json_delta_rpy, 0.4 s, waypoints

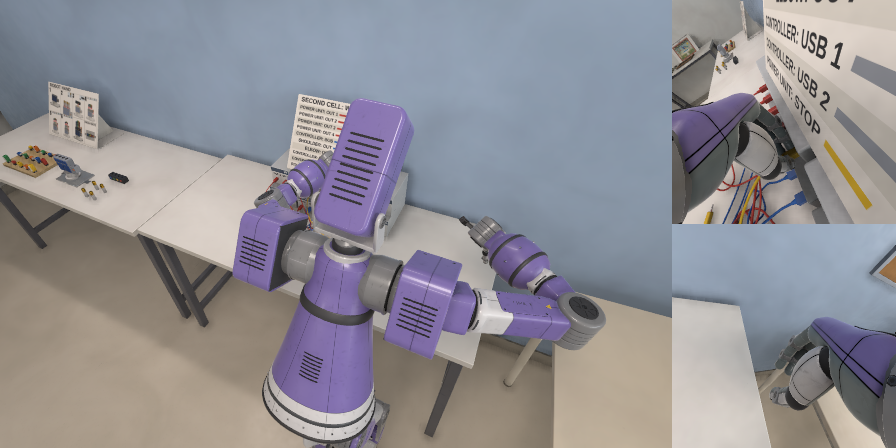R 466 -307 193, 7 6 -100, 78 -62 2, 25, tips 15 27 124, 24 67 125, 7 66 125, -10 41 66. L 603 412 125, 10 1 -100, -4 -100 -1, 6, tips 14 -36 124, 24 -57 125, 7 -57 125, -10 -43 56. Base. Camera -445 -245 1113, 64 34 -69, 44 -90 -3

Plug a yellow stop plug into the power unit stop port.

{"right": {"position": {"x": 0.8, "y": 0.0, "z": -0.4}, "grip": 0.27, "thumb": {"thumb_x": 0.2, "thumb_y": -0.5, "thumb_z": 0.0}, "index": {"index_x": 0.1, "index_y": -0.6, "index_z": 0.0}, "middle": {"middle_x": 0.0, "middle_y": -0.1, "middle_z": 0.0}, "ring": {"ring_x": 0.0, "ring_y": 0.0, "ring_z": 0.1}}, "left": {"position": {"x": 10.9, "y": -5.4, "z": 1.0}, "rotation": {"roll": -0.1, "pitch": -0.4, "yaw": -0.3}, "grip": 0.00, "thumb": {"thumb_x": 4.4, "thumb_y": -31.7, "thumb_z": -14.9}, "index": {"index_x": -3.7, "index_y": 16.8, "index_z": -7.0}, "middle": {"middle_x": -2.1, "middle_y": 15.8, "middle_z": -8.8}, "ring": {"ring_x": 0.0, "ring_y": -0.1, "ring_z": 0.0}}, "base": {"forward": 0.1, "left": 0.0, "turn_left": 0.0}}
